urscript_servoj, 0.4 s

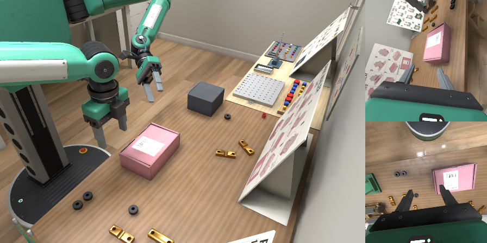R joints 111 31 -111 99 -73 77 62, 587 -121 174, 0 0 -100, -1 100 1, 70. L joints 105 58 -127 134 5 -33 20, 538 140 140, 68 -56 -46, -56 -1 -83, 60. Torso joints 575. Base. Camera 992 -473 632, -38 68 -63, 86 50 2
servoj([1.9449, 0.5336, -1.9457, 1.7264, -1.2717, 1.3499, 1.0874]) # right
rq_move(92) # right
servoj([1.8343, 1.0190, -2.2079, 2.3468, 0.0922, -0.5819, 0.3537]) # left
rq_move(116) # left
set_torso([0.575])
set_base([0.000, 0.000, 0.0000])

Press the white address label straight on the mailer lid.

halt
